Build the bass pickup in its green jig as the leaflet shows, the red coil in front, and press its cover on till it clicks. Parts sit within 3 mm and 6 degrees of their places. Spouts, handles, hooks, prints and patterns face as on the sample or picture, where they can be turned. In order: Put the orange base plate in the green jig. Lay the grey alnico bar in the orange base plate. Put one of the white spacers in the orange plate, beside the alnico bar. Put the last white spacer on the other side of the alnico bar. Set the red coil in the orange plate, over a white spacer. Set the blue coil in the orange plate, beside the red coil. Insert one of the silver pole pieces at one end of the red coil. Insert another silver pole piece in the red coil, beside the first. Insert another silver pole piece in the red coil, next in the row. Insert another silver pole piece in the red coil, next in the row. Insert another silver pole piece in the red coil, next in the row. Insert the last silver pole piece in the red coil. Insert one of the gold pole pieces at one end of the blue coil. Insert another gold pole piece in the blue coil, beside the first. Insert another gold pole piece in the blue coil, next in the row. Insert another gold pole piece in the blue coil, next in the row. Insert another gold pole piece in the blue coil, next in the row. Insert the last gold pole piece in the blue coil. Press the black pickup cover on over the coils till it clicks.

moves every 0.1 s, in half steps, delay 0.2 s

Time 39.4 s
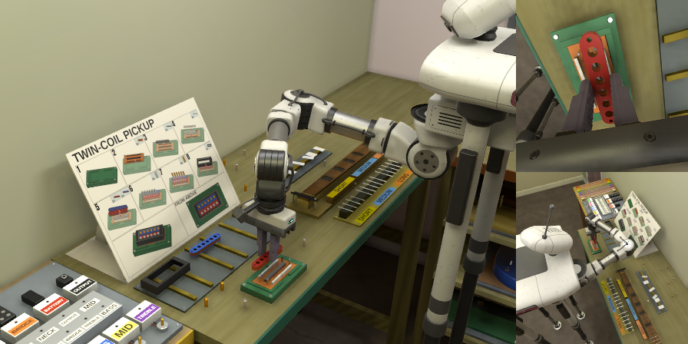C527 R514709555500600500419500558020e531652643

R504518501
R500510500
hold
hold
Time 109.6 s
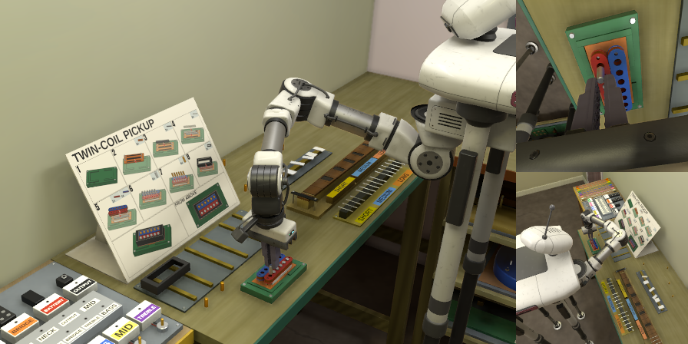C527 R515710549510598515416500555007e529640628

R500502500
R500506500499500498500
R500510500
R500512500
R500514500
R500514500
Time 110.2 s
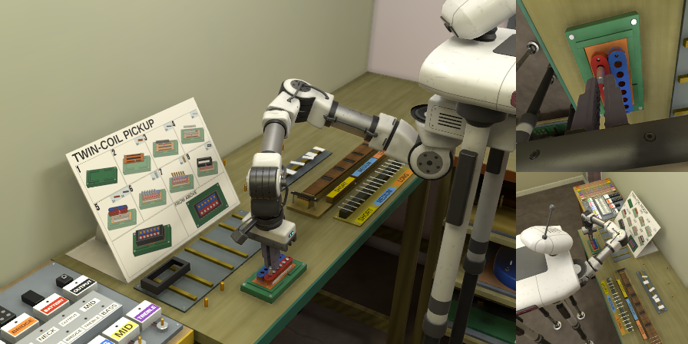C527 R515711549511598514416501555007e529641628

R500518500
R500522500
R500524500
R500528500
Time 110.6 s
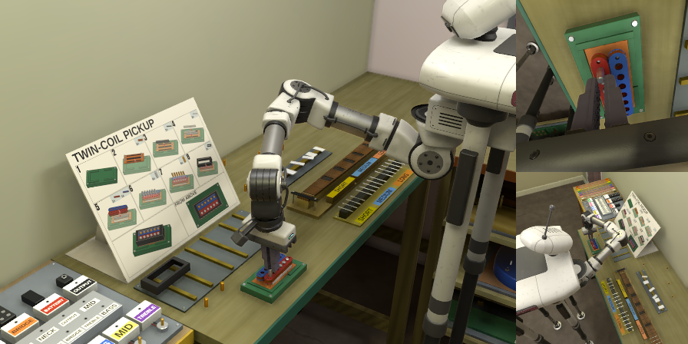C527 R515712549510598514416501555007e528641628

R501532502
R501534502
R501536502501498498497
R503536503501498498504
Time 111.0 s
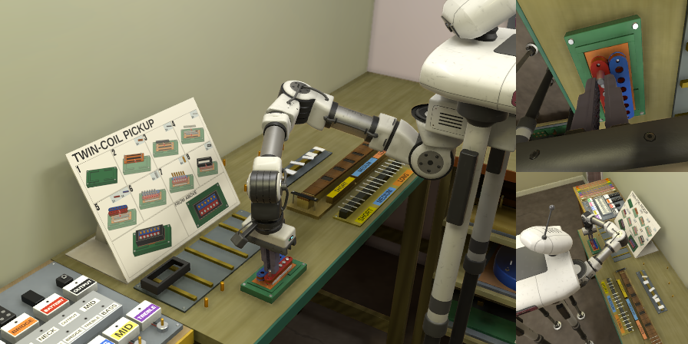C527 R515713549510598514416501555008e528642628

R498502499500500500500
hold
hold
R500498500
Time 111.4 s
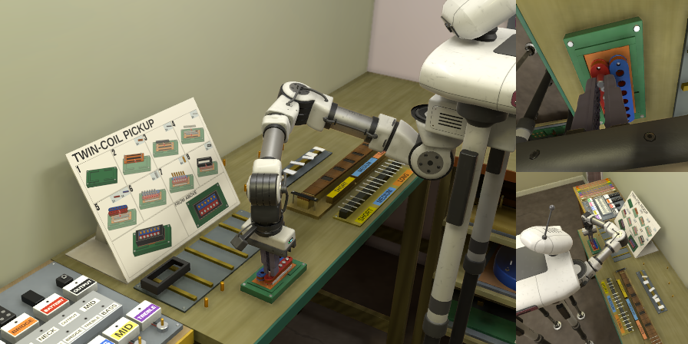C527 R515714549510598514416501555007e528642627

hold
hold
R500500500
R500504500
R502508501
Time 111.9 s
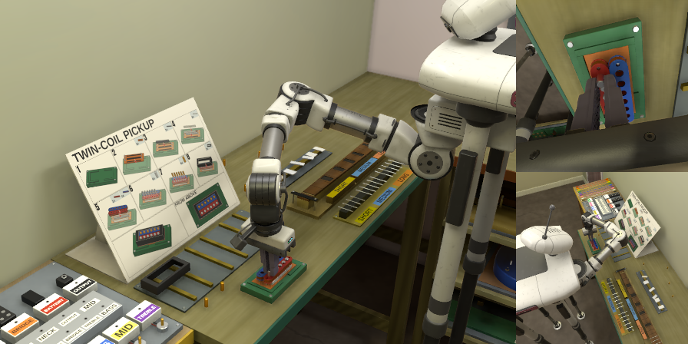C527 R515714549510598514416501555007e528642628

R503510503501500498500
R503516503
R502520501
R502526501
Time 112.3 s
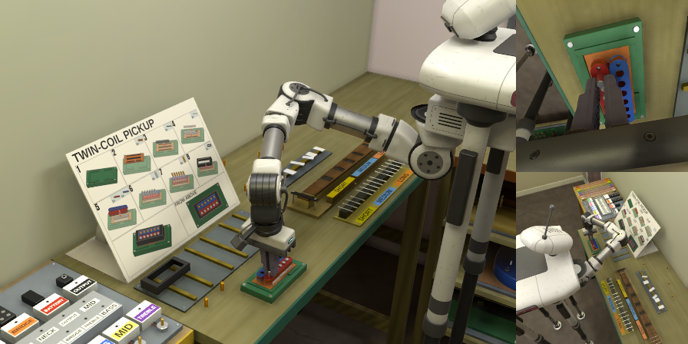C527 R515714549510598514416501555007e528642628

R503530503
R501536504
R501536504
hold
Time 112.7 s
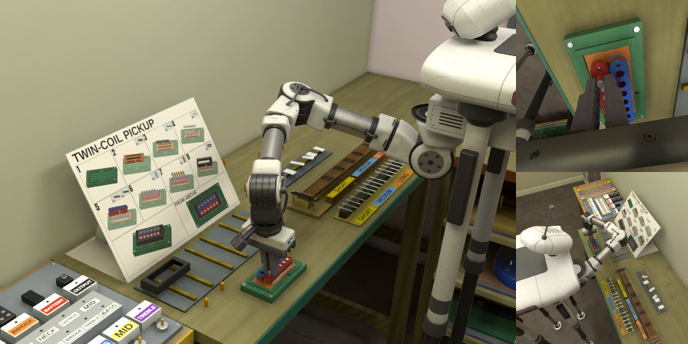C527 R515715549510598514416500555007e528642627

R503530503
hold
hold
R501514504
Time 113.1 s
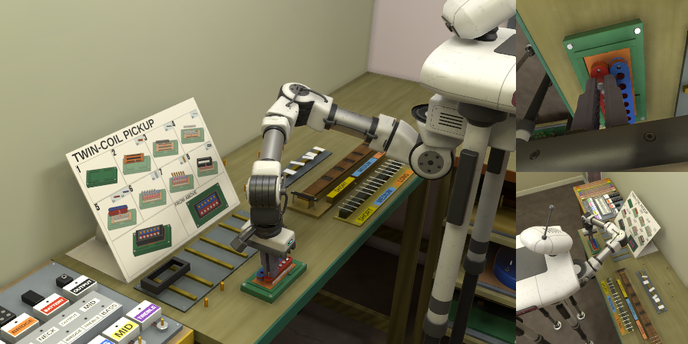C527 R515715549510598514416501555007e528643627

R501502502501500498510
R501500502501500498506
hold
R502500501500500500500
R500498500
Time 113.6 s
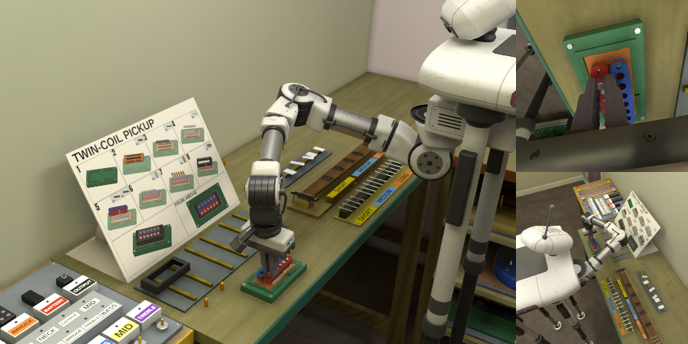C527 R515715549511598515416501555007e528643627

R500496500
R500492500
R500484500493500506500
R498478501485500512500
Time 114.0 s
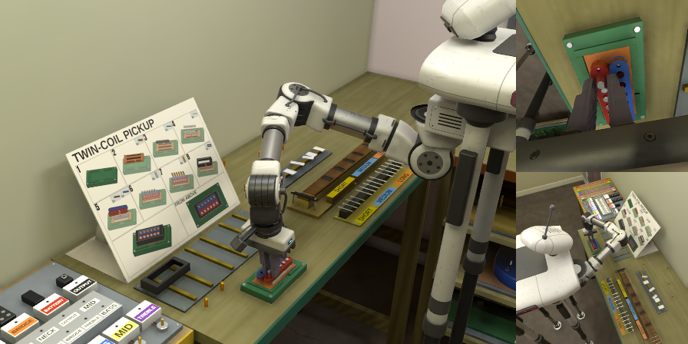C527 R515715549511598515416501555013e528643627

R490484501481502513500
R480494501481502513500
R484502500
R494502500495500503500
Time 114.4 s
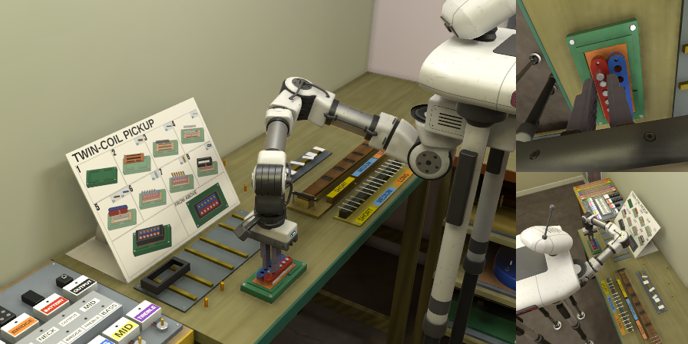C527 R514711549504600506416500555013e530641633

hold
R500500500
hold
hold
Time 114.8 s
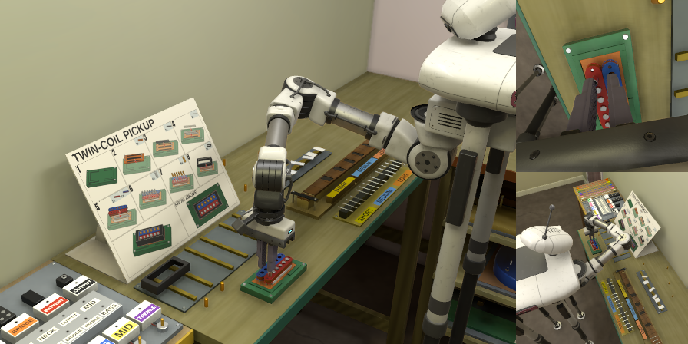C527 R512711549501600500417500555013e531641636

R500502500
R498502501
R498502501
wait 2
R500502500
R502504499
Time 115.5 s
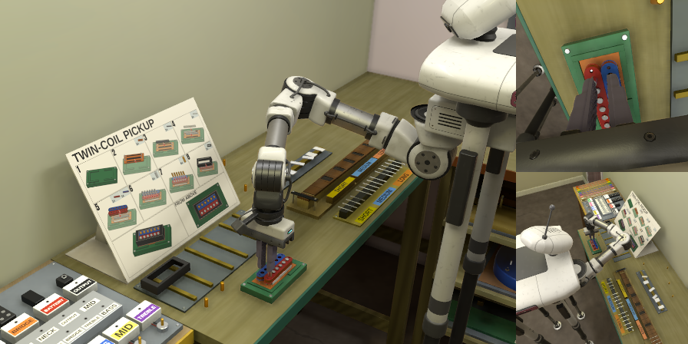C527 R512712549501600500417500555013e531641636

R502508499
R502512499
R502516501
R501522502
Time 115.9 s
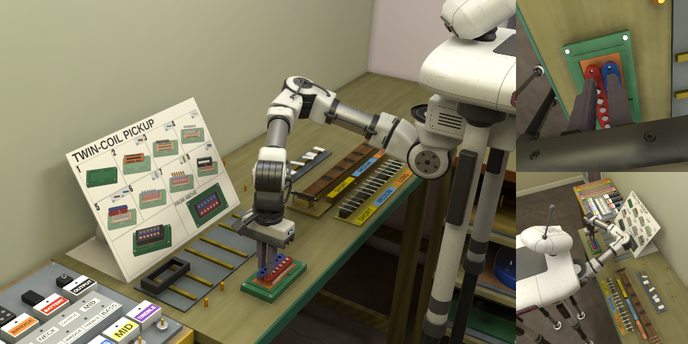C527 R512712549500600500417500555013e531641636

R501526502
R501530502
R501536502
R501540502
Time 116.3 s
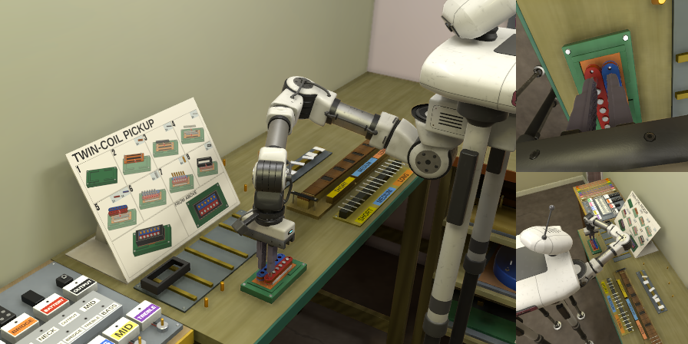C527 R512712549500600500417500555013e531642636

R499544502
R496504499500500500500
R496500499502500499500
hold
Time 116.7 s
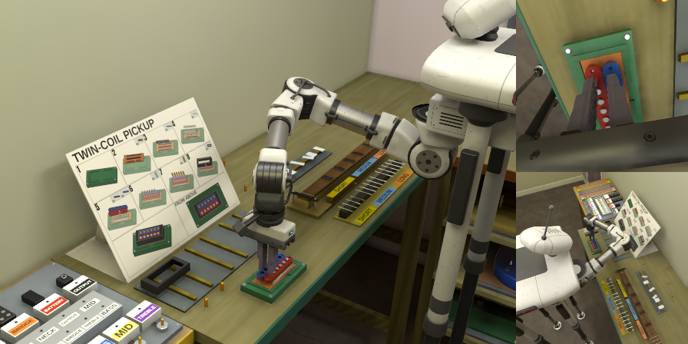C527 R512713549501600500417501555013e531642637

hold
hold
R500502500
hold
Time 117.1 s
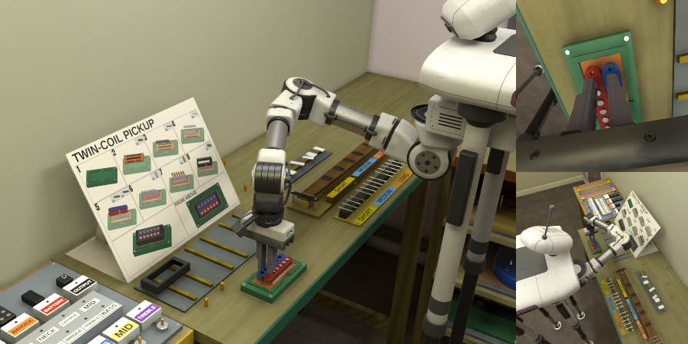C527 R512713549501600500417501555013e531642636

R501502502501500502500
hold
R499502502
R499504502
hold
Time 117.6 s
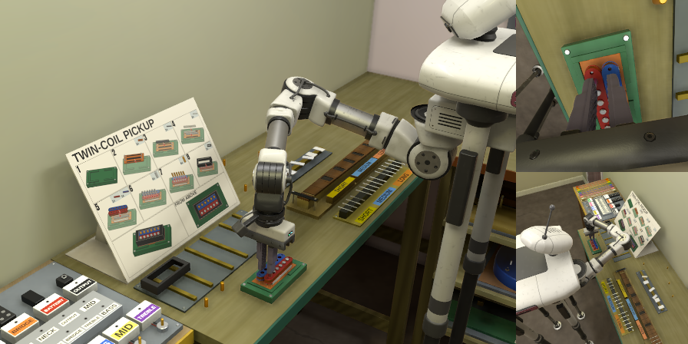C527 R512713549500600500417500555013e531642636

R499504502
R499506502
R499508502
R499512502
R499516502
R499522502
R499526504
R499530504
R499534504
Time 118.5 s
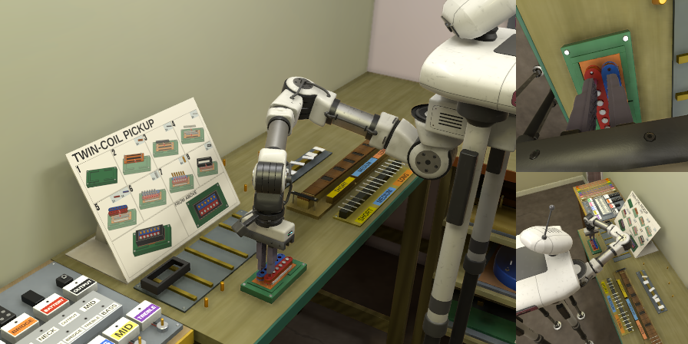C527 R512713549500600500417500555013e531642636

R498502501
R498502501502500499500
hold
hold
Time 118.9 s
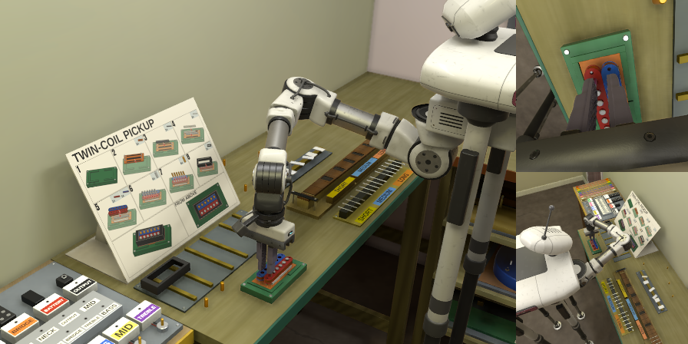C527 R512713549501600500417501555013e531642637

hold
hold
R501500504
R502496501
R512496497502500499500
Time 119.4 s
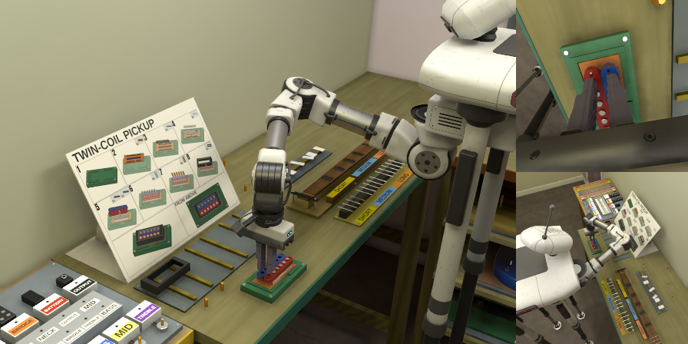C527 R512713549500600500417500555013e531642636

R519500493
R515506494
R505508497
R500508500
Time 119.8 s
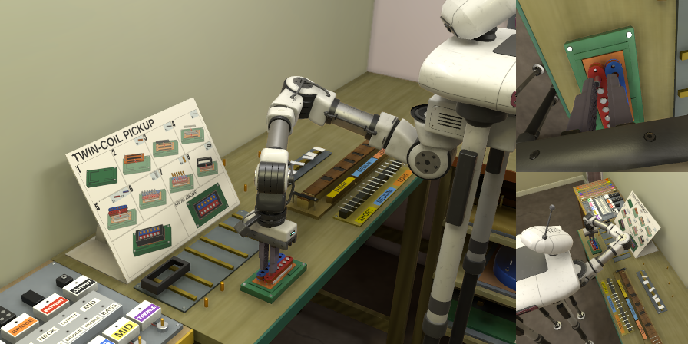C527 R514713549501600501417500555013e531641636

R500506500
hold
hold
R500500500500500500493
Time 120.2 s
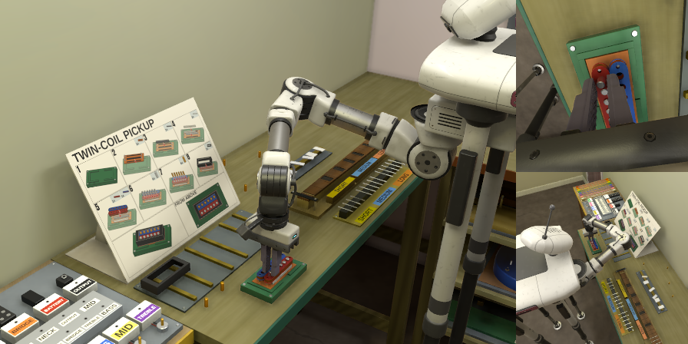C527 R515714548501600501417500555013e531642636

hold
hold
hold
hold
hold
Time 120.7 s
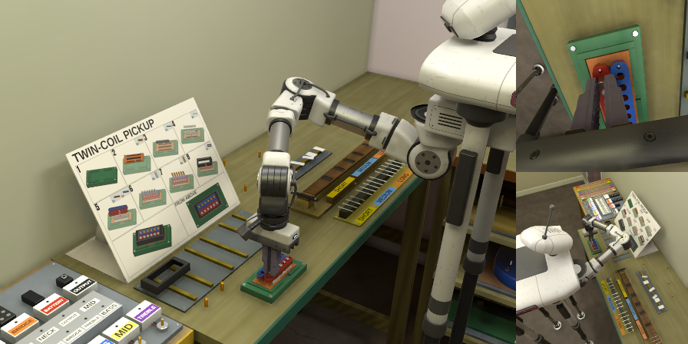C527 R515714548501600501417500555007e531642636

hold
hold
R498500501
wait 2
R496500501
hold
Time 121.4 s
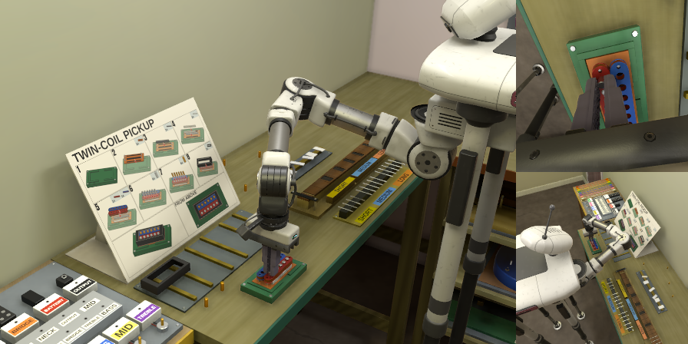C527 R515714548501600501417500555007e531642636

R496504501
R498508501
R499512502
R499516502
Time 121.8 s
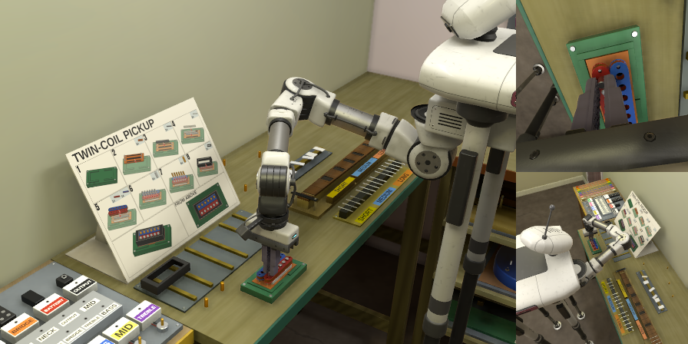C527 R514714548501600501417500555007e530642636

R499522502
R499524502
R498502501
hold
